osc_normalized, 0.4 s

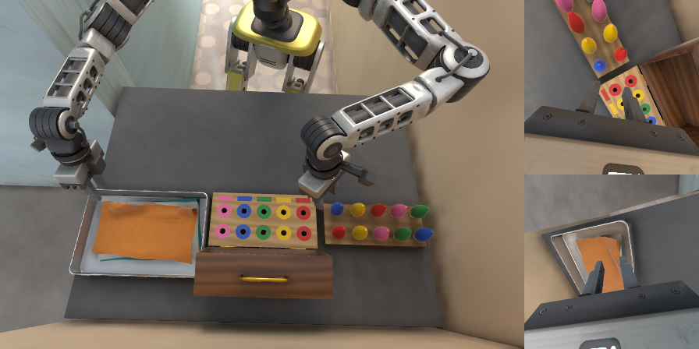R 660 -216 889, 31 10 -95, -89 -31 -32, 28. L 493 310 942, 12 29 -95, 93 -37 0, 40. Base. Camera 730 227 1561, -35 -11 -93, -35 94 2

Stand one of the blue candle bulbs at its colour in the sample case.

[0.000, 0.000, 0.000, 0.000, 0.000, 0.000, 0.48, -0.077, 0.266, -0.173, -0.001, -0.001, -0.128, 0.27, 0.000, 0.000, 0.000]
